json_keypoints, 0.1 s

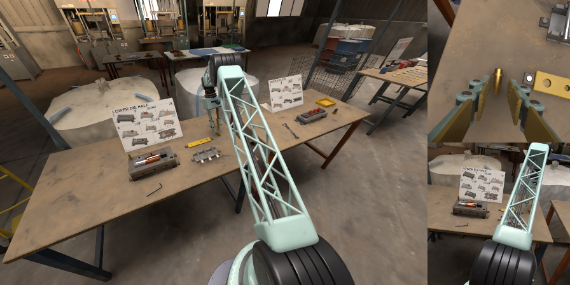R 923 -260 61, -35 -3 -94, -12 99 1, 34. Base. Camera 56 174 775, 67 -32 -67, -43 -90 0
{"arm": {"points": [964.6, -256.7, 173.9, 926.1, -287.0, 61.1, 919.7, -233.6, 61.8]}, "base": [0.0, 0.0, 0.000]}

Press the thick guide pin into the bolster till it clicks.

{"arm": {"points": [962.8, -255.5, 170.5, 925.8, -287.3, 57.6, 919.0, -233.9, 57.6]}, "base": [0.1, 0.0, 0.000]}
